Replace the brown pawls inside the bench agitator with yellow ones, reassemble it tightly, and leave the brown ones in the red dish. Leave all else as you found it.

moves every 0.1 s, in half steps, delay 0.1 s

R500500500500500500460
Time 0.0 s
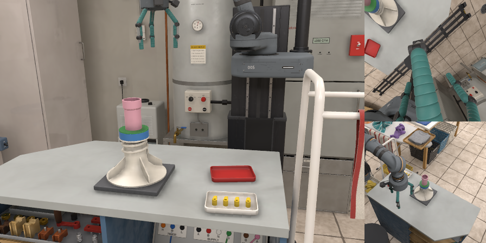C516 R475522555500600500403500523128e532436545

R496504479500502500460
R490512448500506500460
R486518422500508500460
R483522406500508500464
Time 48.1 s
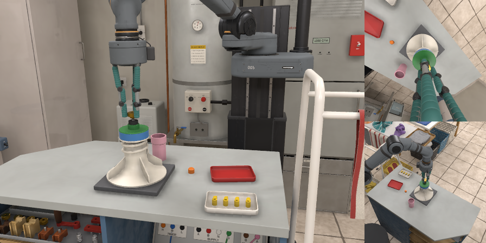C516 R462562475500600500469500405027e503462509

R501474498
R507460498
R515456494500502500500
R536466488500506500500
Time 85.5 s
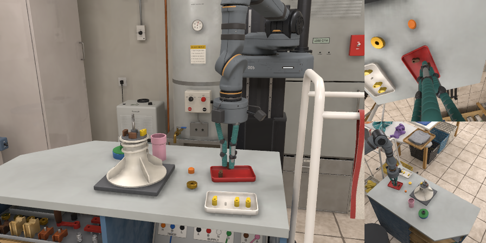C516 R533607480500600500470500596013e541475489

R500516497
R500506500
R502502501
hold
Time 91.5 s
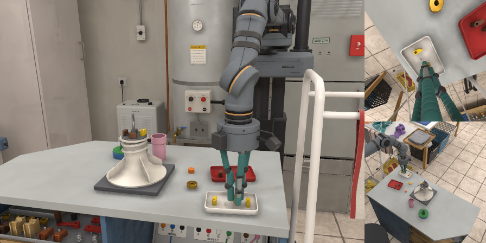C516 R531607433500600499489501599014e548491471

R481416513503496500500
R464416522503486500500
R449424531501476498500
R438428538501472498500
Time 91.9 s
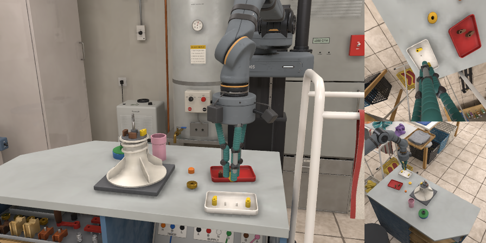C516 R527590435499600499484500599013e547478476

R432432543503472500500
R431432544503472500500
R432434543503470500500
R433434541502470501500
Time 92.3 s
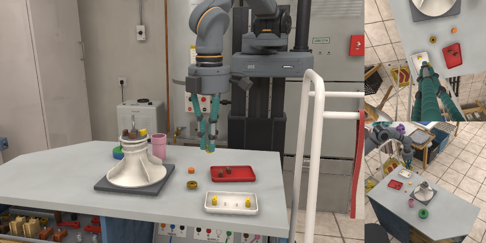C516 R513574444500600499464500593013e539466485

R432434543500470500500
R432438545501472498500
R428444547503472500500
R424456552503470500500
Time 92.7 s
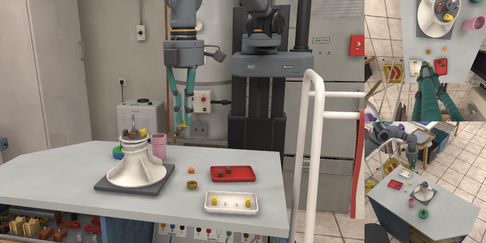C516 R496558455500600499441500581013e529457496

R422466558500470500500
R423478563500472500500
R423488566500472500500
R423494566500470500500
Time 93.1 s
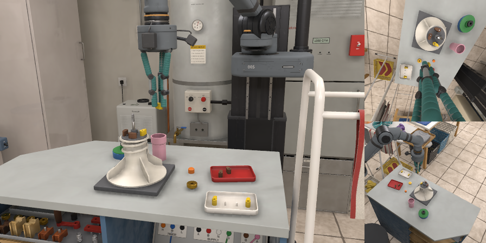C516 R481552466500600500427500568013e522455502

R430502561502470501500
R444512550502474501500
R462530534502480501500e471522510
R483558515500490500500
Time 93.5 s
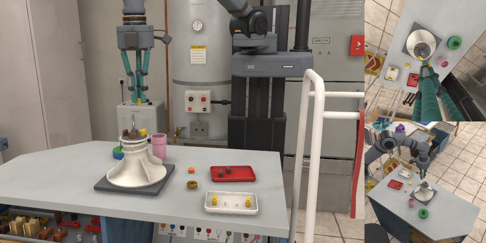C516 R466552479500600500414500550013e511456510

R495574503
R498570499
R500550500
R501524498
